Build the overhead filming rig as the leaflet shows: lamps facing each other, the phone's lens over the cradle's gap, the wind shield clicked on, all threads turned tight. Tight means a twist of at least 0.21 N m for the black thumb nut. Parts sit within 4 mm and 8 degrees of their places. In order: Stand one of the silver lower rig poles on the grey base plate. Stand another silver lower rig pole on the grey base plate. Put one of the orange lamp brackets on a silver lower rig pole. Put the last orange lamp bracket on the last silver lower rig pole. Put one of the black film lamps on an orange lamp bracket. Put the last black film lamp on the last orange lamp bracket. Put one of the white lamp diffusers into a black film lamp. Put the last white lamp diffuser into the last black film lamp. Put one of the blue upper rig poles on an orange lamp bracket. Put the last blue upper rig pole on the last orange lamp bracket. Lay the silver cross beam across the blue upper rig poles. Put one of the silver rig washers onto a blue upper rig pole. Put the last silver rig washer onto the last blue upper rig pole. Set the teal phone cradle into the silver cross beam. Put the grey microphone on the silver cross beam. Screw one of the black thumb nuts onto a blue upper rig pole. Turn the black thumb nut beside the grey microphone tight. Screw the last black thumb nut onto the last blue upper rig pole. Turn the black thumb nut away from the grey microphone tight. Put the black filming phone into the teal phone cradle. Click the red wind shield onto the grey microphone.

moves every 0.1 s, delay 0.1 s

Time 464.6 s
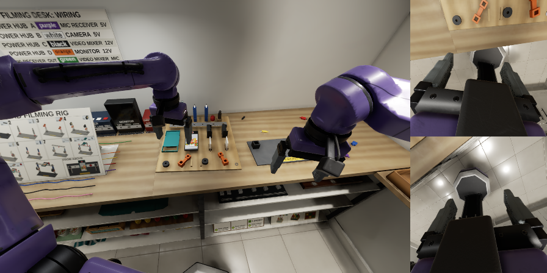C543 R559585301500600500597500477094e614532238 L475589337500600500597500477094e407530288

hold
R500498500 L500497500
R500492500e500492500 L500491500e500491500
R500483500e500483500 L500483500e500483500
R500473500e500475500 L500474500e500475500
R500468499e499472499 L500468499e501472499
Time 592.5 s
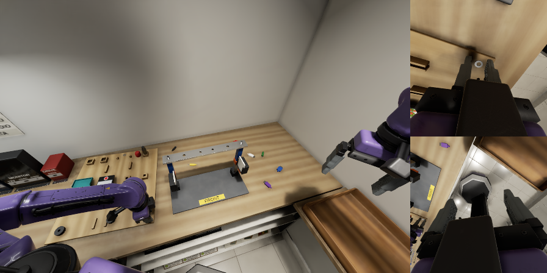C543 R591586297500600500584500445094e626545222 L441669303500600500535500406028e372581268

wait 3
L500501500
hold
hold
L502487503500499500500
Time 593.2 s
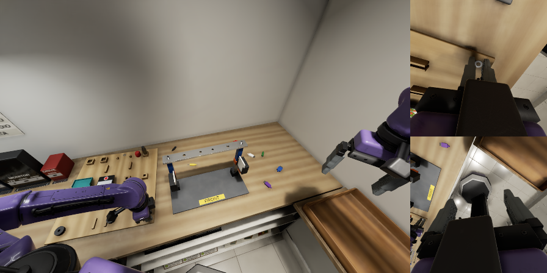C543 R591586297500600500583500445094e626545222 L441669303500600500535500406016e372581268

L504471507
L507455515500497500500
L510448521500496500500
L513445526500496500500
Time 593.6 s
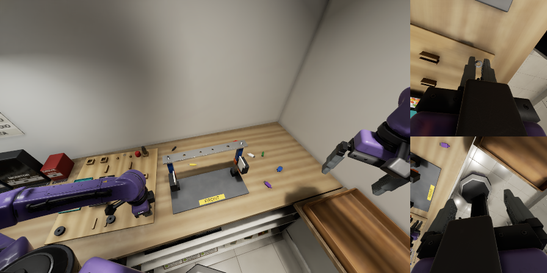C543 R591585297500600500584500445094e627545222 L443657307500600500538500407016e372580268

L514443527500496500500
L514443528500496500500
L514443527499496500500
L515442526499495500500
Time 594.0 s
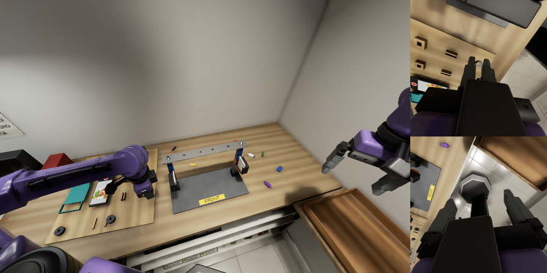C543 R591586297500600500584500445094e627545222 L448637316500600500542500409016e375578275

L515442524500495500500
L516442524500495500500e517491531
L517443524500496500500
L521447528500495500500
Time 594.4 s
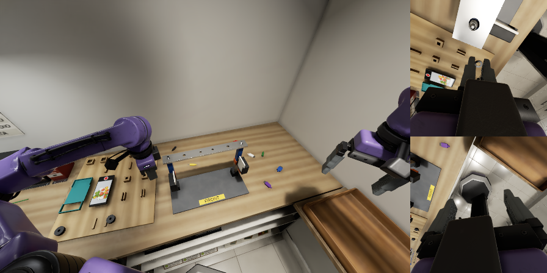C543 R591585297500600500584500445094e627545222 L454617325500600500547500412016e380575285

L525454532500494500500
L534469537500492500500
L541484540500490500500e543491542
L548495541500489500500
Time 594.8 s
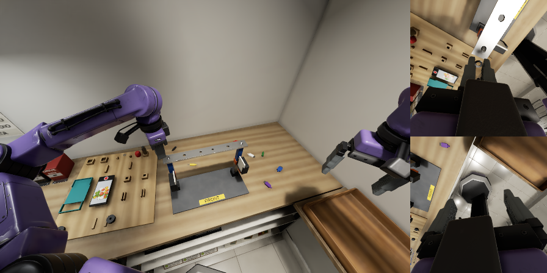C543 R591585297500600500584500445094e627545222 L464604337500600500555500416016e392570299

L552499539501488500500
L555500535501488500500
L557500530501488500500
L559500524501488500500e556495524
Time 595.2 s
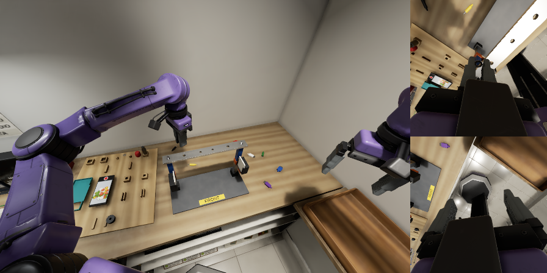C543 R591585297500600500583500445094e627545222 L483604349499600499566500425015e411567311

L561500520501489499500e558497520
L563501515501489499500e558498515
L564501512501489499500e560495510
L565500507501489499500e562495506
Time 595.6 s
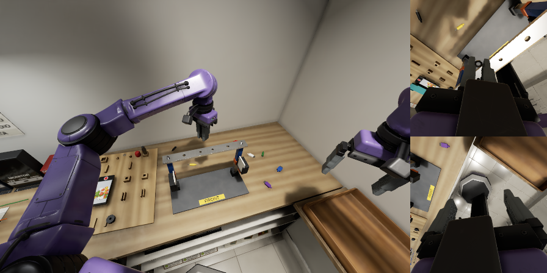C543 R591585297500600500583500445094e626545222 L504604356499600499576500435016e432565317

L565500502502490499500e563495502
L565500498502490500500e563496496
L563501495501490500500e563497491
L555504494501491499500e555501490
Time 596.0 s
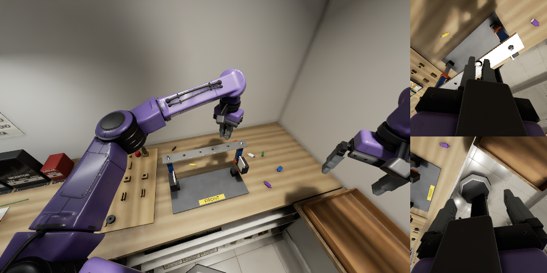C543 R591585297500600500583500445094e626545222 L527604356499600499583501445016e454563316

L544508495501493499500
L527507497
L513504499
hold
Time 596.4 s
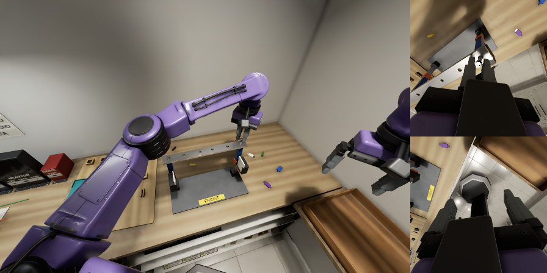C543 R591586297500600500584500445094e626545222 L538606354499600500587501450015e466564313

hold
hold
L499502500
L499504500
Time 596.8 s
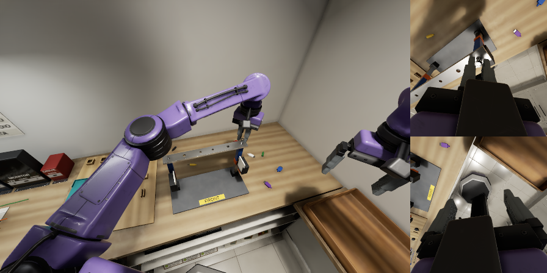C543 R591586297500600500584500445094e626545222 L538607354500600500587500450015e466564313

L499505500
L499505500
L500505500
L500506500
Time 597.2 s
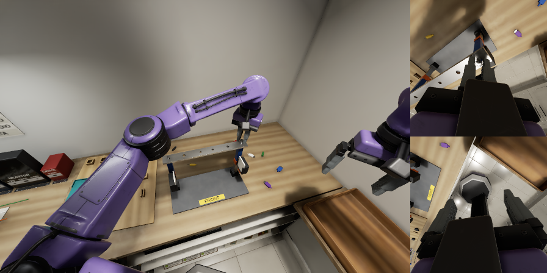C543 R591586297500600500584500445094e627545222 L538608354500600500587500450015e466565314

L500507500
L500509499
L500508500
L500507500
